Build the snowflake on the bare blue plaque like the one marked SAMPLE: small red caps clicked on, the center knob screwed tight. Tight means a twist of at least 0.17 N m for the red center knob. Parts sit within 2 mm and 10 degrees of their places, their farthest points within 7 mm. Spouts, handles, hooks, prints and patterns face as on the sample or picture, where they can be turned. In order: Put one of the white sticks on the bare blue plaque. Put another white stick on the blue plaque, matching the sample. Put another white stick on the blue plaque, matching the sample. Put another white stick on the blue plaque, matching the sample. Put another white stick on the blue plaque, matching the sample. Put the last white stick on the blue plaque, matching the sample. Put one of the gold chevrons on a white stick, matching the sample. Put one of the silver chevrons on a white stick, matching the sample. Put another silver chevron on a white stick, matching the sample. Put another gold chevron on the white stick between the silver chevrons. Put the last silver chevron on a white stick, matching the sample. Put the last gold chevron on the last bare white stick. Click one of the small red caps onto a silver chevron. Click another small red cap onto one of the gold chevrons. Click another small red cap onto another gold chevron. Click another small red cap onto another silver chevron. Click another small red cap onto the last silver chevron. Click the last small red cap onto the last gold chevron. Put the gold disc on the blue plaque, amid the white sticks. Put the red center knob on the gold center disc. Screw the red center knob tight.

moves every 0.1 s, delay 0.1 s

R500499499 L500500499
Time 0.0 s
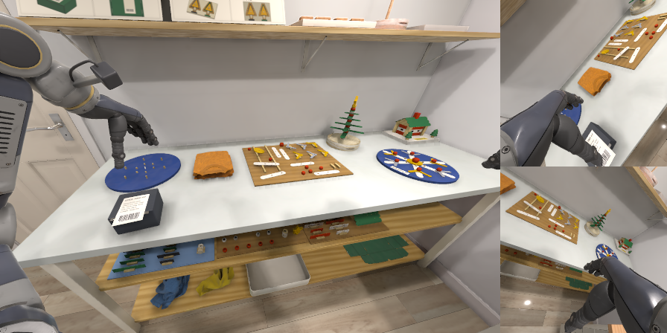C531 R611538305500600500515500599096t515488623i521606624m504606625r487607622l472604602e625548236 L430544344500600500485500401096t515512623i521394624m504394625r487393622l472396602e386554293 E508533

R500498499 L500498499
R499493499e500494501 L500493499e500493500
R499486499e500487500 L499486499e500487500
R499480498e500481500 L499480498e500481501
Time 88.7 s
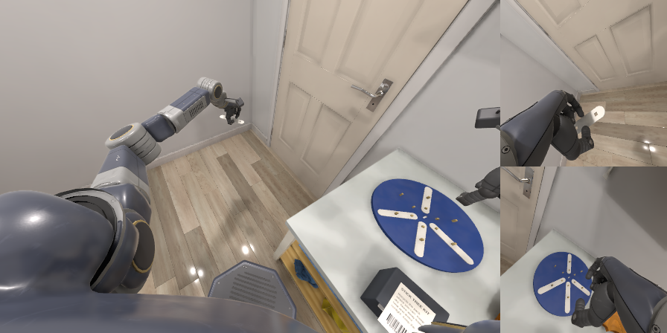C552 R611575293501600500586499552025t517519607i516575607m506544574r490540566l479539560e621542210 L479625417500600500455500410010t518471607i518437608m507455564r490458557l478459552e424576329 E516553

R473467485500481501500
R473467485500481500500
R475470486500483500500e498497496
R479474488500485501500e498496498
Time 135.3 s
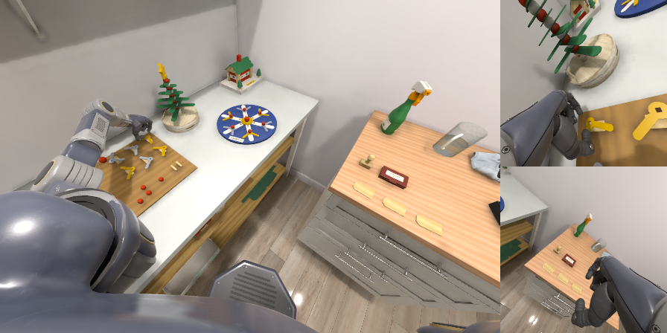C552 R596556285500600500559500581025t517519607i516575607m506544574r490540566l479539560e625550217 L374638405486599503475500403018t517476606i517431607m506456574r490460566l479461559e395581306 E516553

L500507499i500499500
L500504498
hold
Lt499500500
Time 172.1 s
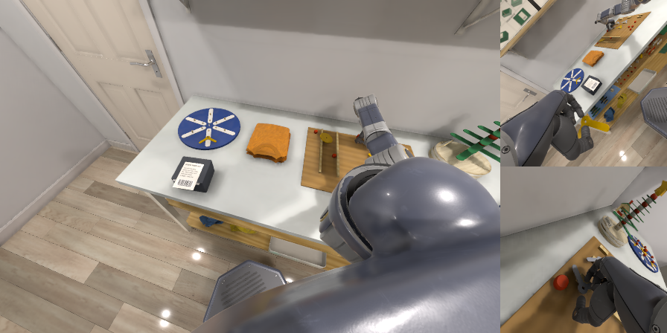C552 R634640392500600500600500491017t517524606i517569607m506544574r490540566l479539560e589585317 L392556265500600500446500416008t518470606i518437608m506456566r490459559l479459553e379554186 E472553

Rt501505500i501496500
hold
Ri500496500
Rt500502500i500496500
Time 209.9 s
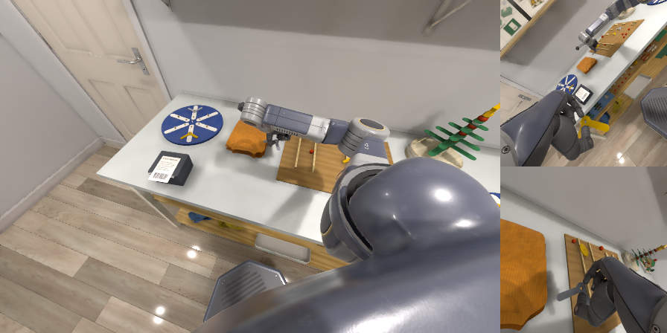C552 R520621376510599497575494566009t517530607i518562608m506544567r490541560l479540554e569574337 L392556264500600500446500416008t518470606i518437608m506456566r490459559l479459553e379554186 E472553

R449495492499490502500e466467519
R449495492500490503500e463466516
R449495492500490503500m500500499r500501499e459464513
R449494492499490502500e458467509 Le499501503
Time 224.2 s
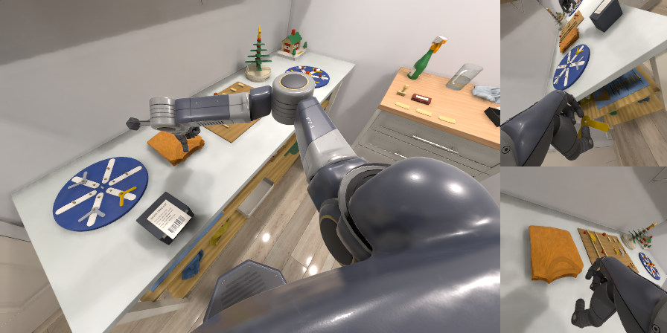C552 R440611366500600500486500599026t516518607i516575608m506544574r490540566l478539560e525553345 L319626243488599506457500410008t518470606i518437608m506456566r490459559l479459553e381581195 E472553

B511495445
B513494437
B515493433
B514493434
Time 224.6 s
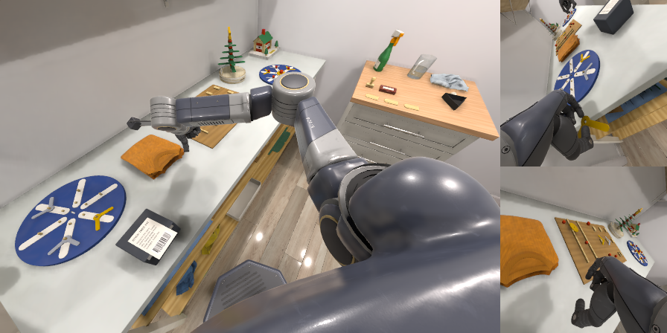C552 R440612366500600500487500599026t516518607i516575608m506544574r490540566l478539560e526553344 L319625243487599506457500410008t518470606i518437608m506456566r490459559l479459553e380581196 E472553

B513494439
B510495449
B508496463
B504498479
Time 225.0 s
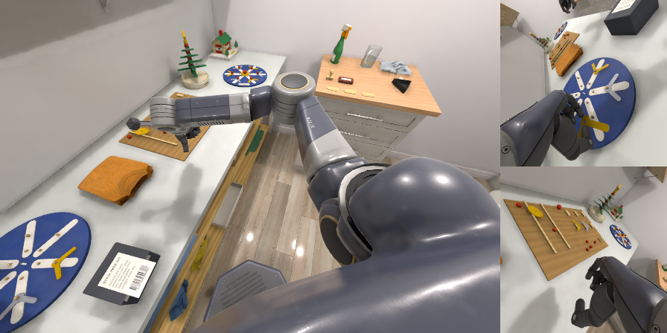C552 R440612366500600500486500599026t516518607i516575608m506544574r490540566l478539560e524553343 L319625242488599505457499410008t518470606i518437608m506456566r490459559l479459553e381581193 E472553

hold
L500500498501500500500
hold
L502499501
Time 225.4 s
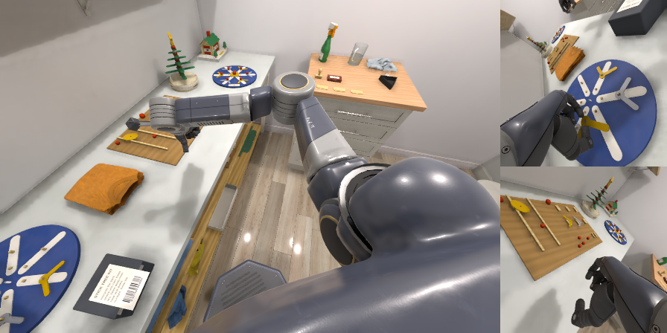C552 R440611366500600500486500599026t516518607i516575608m506544574r490540566l478539560e523553344 L319625242488599506457500410008t518470606i518437608m506456566r490459559l479459553e381581192 E472553

hold
hold
hold
hold
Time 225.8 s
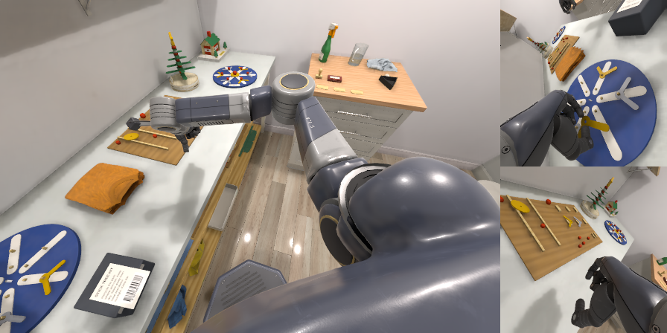C552 R440612366500600500487500599026t516518607i516575608m506544574r490540566l478539560e523553344 L319625242488599506456500410008t518470606i518437608m506456566r490459559l479459553e381581192 E472553

E502500
E516500
E543500
E577500
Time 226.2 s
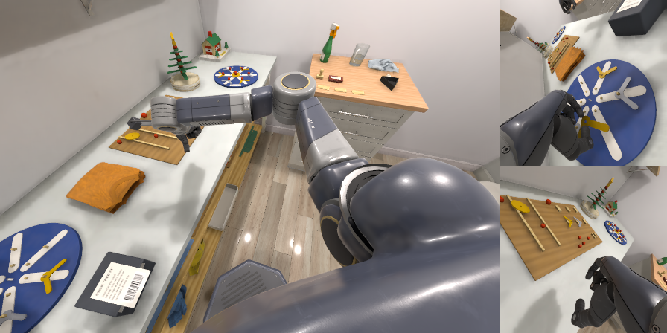C552 R445611368500600500490500599026t516518607i516575608m506544574r490540566l478539560e527553343 L319625249488599507453500411008t518470606i518437608m506456566r490459559l479459553e380581196 E474553

E607500
E624500
E626500
E611500
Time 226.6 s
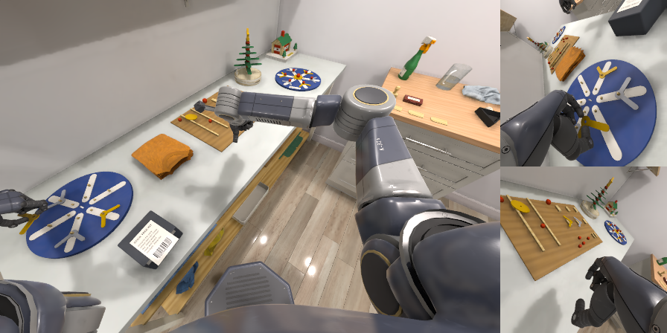C552 R507611378500600500534500594026t516518607i516575608m506544574r490540566l478539560e570553319 L342625324492599511420500440008t518470606i518437608m506456566r490459559l479459553e374581251 E500553

E582500
hold
hold
hold
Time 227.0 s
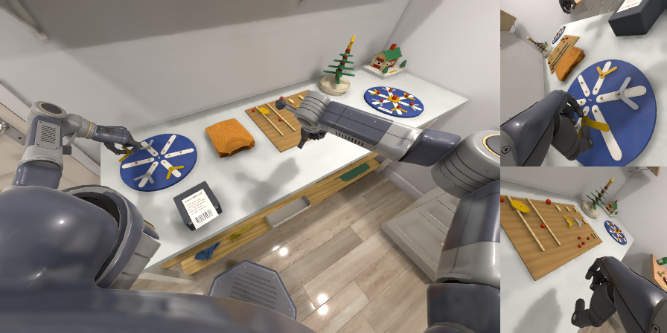C552 R554611366500600500564500577026t516518607i516575608m506544574r490540566l478539560e594553290 L381625371496599513404500471008t518470606i518437608m506456566r490459559l479459553e387581291 E519553

hold
hold
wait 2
L500503498
L499508498500499500500
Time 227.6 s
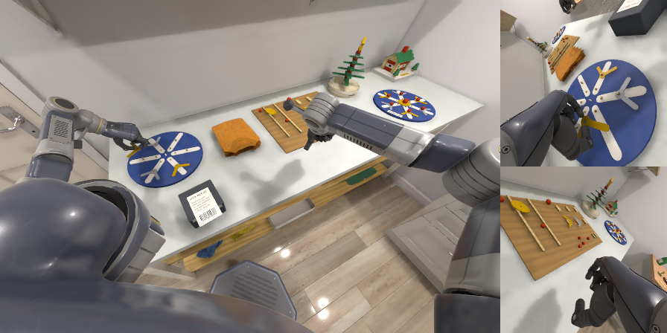C552 R556611365500600500565500576026t516518607i516575608m506544574r490540566l478539560e595553289 L383625373496599513404500472008t518470606i518437608m506456566r490459559l479459553e387581292 E520553

L498516497500498499500
L497521497500498499500
L497522497501498499500
L497520497501498499500
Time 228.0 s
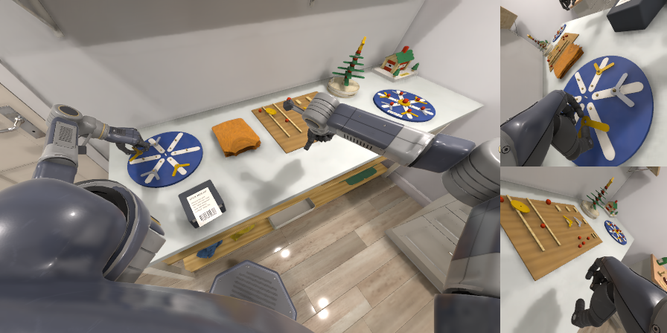C552 R556611365500600500565500576026t516518607i516575608m506544574r490540566l478539560e595553289 L382633372497599513405501470008t518470606i518437608m506456566r490459559l479459553e389585292 E520553

L498514497
L500509498500499500500
L501507499
L501506499
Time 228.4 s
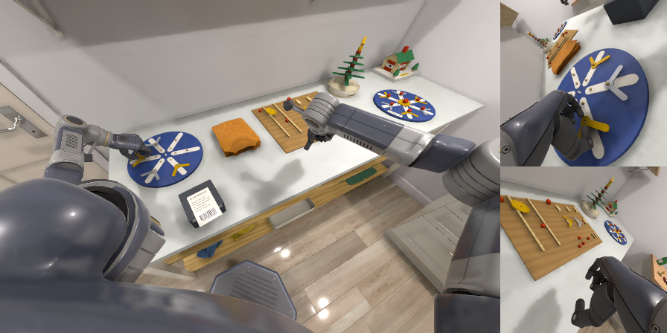C552 R556611365500600500565500576026t516518607i516575608m506544574r490540566l478539560e595553289 L381639372498599514405502468008t518470606i518437608m506456566r490459559l479459553e390587292 E520553

L500503499
L500501499
L501500498
hold
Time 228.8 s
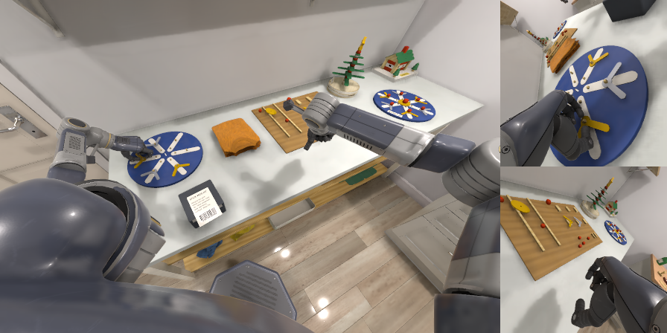C552 R556611365500600500565500576026t516518607i516575608m506544574r490540566l478539560e595553289 L381641372498599513405502468008t518470606i518437608m506456566r490459559l479459553e390588293 E520553

hold
hold
hold
Lt500499500i501503499
Lt501500500i500501500
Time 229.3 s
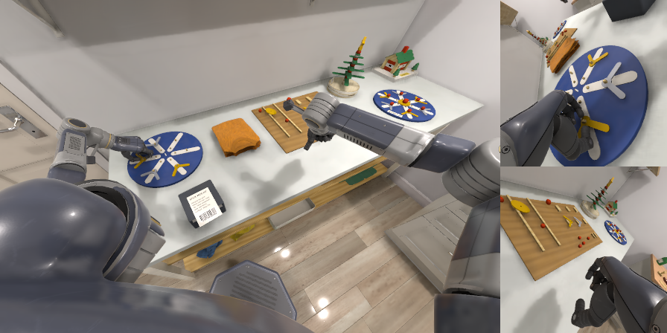C552 R556611365500600500565500576026t516518607i516575608m506544574r490540566l478539560e595553289 L381641372498599513405502468008t517470607i518437608m506456566r490459559l479459553e390588292 E520553

Lt500502500i500498500
Lt500503500i500497500
Lt499505500i499494500m500500501r500500501l500500501
Lt498510501i498489500m500500504r500500502l500502502
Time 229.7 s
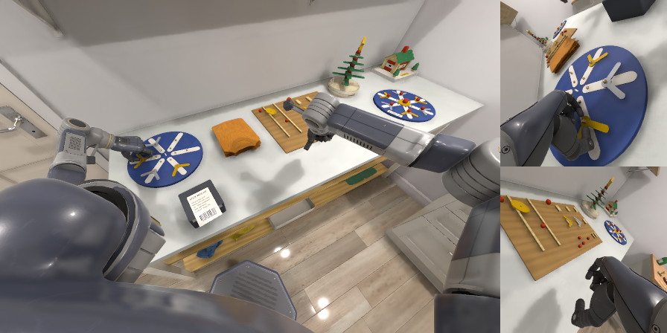C552 R556611365500600500565500576026t516518607i516575608m506544574r490540566l478539560e595553289 L381641372498599513405502468013t517474607i518434608m506456566r490459559l479459553e390588292 E520553

Lt499508501i499491499m500500506r500500503l500501504
Lt499505499m500500505r499500503l500501504
Lt500501499m500500504r499500503l500500504
Lr500500502l500500502
